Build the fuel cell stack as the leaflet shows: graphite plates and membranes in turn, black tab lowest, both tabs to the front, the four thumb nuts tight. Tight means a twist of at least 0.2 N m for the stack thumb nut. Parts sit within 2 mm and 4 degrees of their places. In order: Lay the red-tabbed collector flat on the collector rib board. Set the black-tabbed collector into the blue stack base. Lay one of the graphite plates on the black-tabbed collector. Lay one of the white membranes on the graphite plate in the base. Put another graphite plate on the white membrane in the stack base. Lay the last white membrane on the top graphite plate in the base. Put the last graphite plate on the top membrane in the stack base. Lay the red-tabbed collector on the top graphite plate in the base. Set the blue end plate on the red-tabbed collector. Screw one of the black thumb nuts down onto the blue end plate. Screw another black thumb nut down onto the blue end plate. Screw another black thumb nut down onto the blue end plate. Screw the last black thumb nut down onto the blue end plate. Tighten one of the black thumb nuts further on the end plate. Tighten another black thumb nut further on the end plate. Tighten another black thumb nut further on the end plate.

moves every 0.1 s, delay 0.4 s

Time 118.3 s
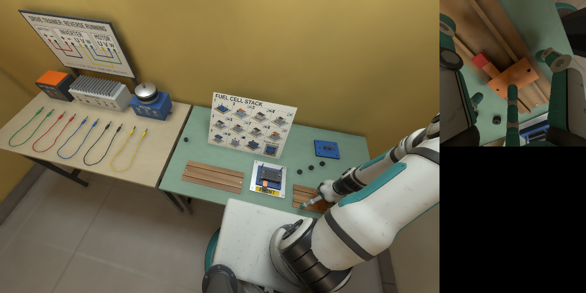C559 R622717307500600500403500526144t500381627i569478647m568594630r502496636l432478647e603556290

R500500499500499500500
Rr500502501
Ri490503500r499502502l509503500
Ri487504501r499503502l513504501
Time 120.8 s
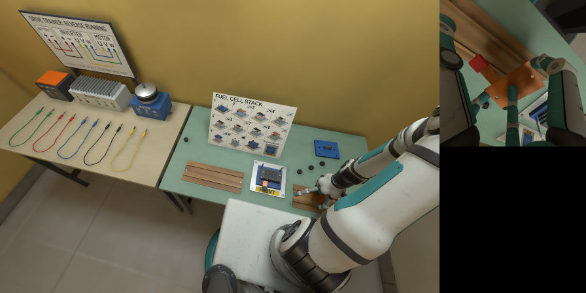C559 R614704311500600500416500555143t500381627i557483647m568594630r502497636l446484648e590545287

R454499522500528500500
R455499522501527500500
R456499521501527501500
R461500518501528501500
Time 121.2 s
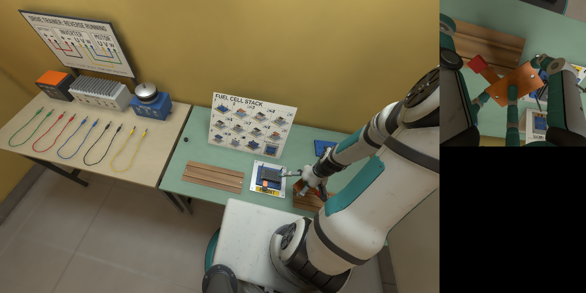C559 R596700320500600500446500584144t500381627i557483647m568594630r502496636l446484648e578542291

R468500515500528501500
R478501510500525501500
R487503506501520501500
R494505502501512501500
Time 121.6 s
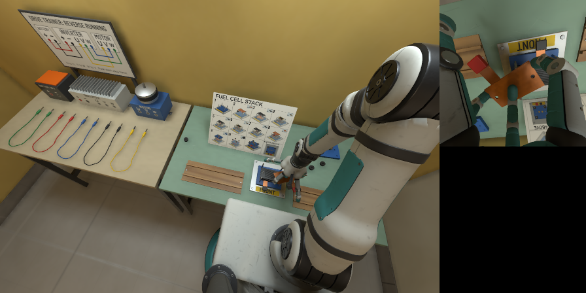C559 R576700329501600500484500599144t500381627i557483647m568594630r502496636l446484648e566542296

R498505501
R500503500500501501500
hold
hold
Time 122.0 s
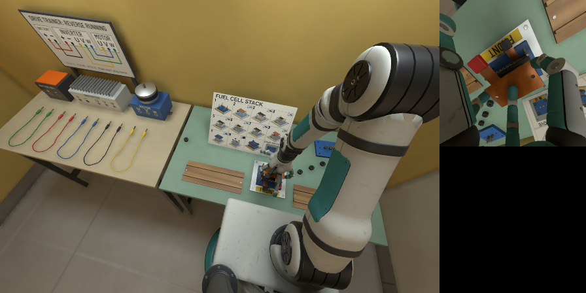C559 R566701334501600500521500598144t500381627i557483647m568594630r502496636l446484648e561543299

hold
hold
hold
hold
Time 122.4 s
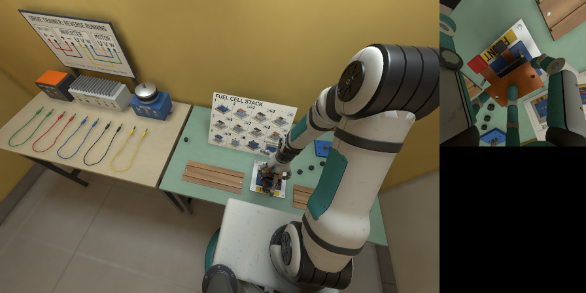C559 R565703335500600500525500597144t500381627i557483647m568594630r502496636l446484648e560544301

R502499498
hold
hold
hold
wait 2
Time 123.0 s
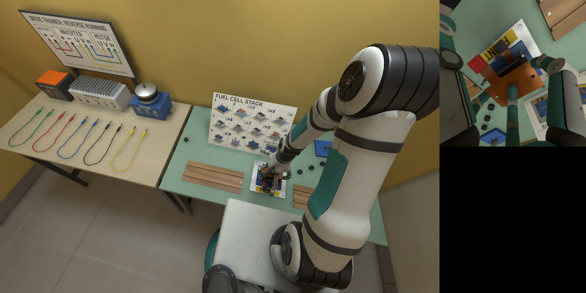C559 R566703335500600500525500597144t500381627i557483647m568594630r502496636l446484648e561544301

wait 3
R502503500498499500500
R502507501497499500500
R502507501
R501506500499500500500
R501505499
R500504499
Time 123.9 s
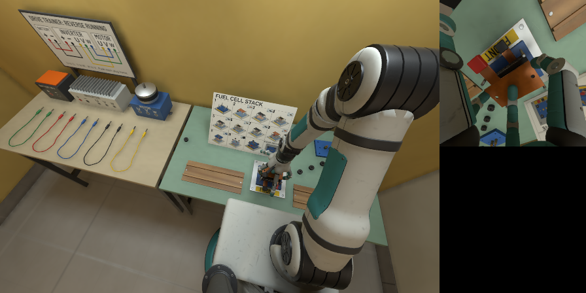C559 R566704335500600498524502597144t500381627i557483647m568594630r502496636l446484648e561545302

R500504498
R501504498
hold
hold
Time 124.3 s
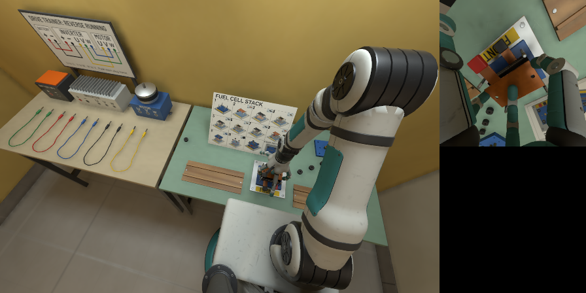C559 R566707335500600497524503597144t500381627i557483647m568594630r502496636l446484648e561548305

hold
R500503499
R500507499
R501506499
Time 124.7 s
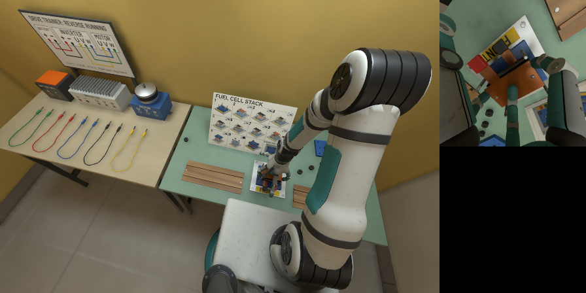C559 R566709335500600497524503597144t500381627i557483647m568594630r502496636l446484648e562549307

hold
hold
Ri509497500l489496500
Ri513496499r500501500l487496499
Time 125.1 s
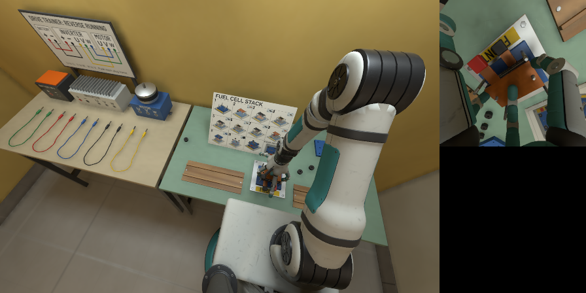C559 R566711335500600497524503597144t500381627i557483647m568594630r502496636l446485648e562550308

Ri513496499l487496499
Ri509496499l488496499
Ri502498500l495497500
Ri499499500l499498500
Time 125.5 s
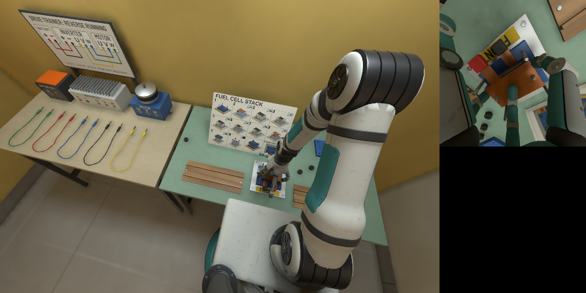C559 R566711335500600497524503597144t500381627i560482648m568594630r502496636l443483648e562551309

Ri497500500
Ri498500500l502500500
hold
hold
R500495499t500529517i507497500m479471517r476533515l493497500
